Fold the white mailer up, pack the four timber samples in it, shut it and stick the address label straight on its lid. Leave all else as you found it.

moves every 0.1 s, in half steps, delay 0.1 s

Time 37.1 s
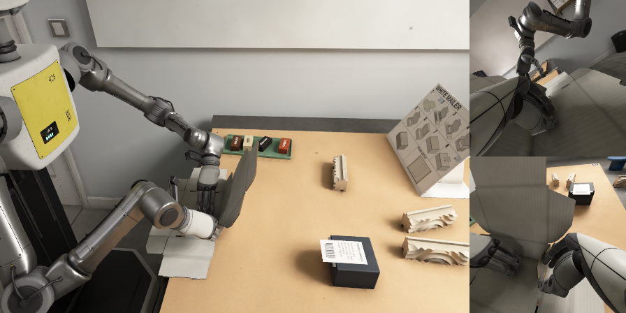C534 R467684431480579558594532490032t515527634i524573635m506575635r489576632e379670366 L467697460496593463501537593009t517461634i525436636m506436635r488435631e415659567

R511500529490496501500 Lt497515503
R506498522492498501500
R495494494498500500500i500501500
R483492467504500500500i500502500 Lt497516503
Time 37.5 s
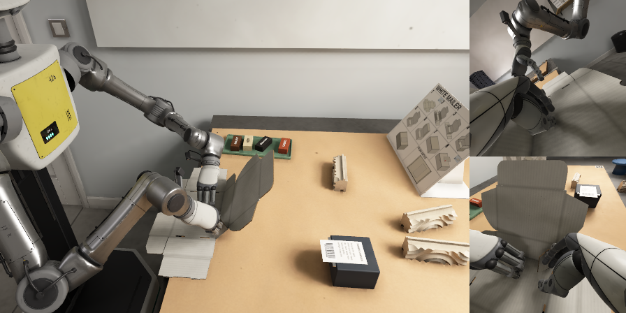C534 R468684434479581554594532489031t515527634i525573635m506575635r489576632e383669368 L467697460496593463501537593009t517461634i525436636m506436635r488435631e415659567

R472488454504500496500
R458482456501500488500 Lt497517503
R433476470489500473500
R411472488478500458500 Lt497517503
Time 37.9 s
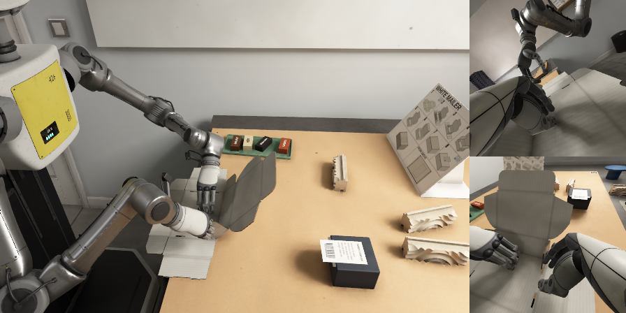C534 R459681426487584553597522489032t515527634i525575635m506575635r489576632e371670361 L467697460496593463501537593009t517461634i525436636m506436635r488435631e415659567

R404486527471502450500 Lt497518503
R410506565467504451500
R420516586467506453500
R422520594467508453500
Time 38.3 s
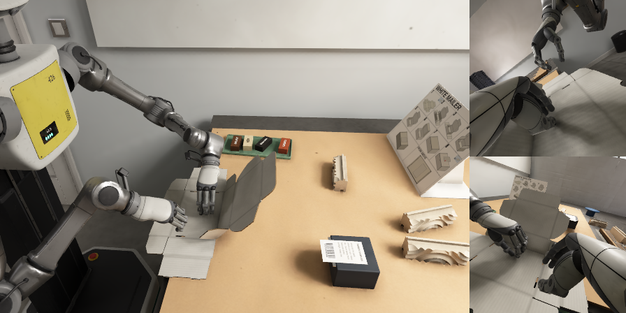C534 R442681435520592532598484485032t515526634i525575635m506575635r489576632e348680371 L467697460496593463501537593010t517462634i525436636m506436635r488435631e415659567

R422524594467508451500e388530593 Lt497518503
R422526594465508451500e393516578
R428534589468506455500e409504561 L498514502t497519503
R439544580474504462500e436498542 Lt497519502
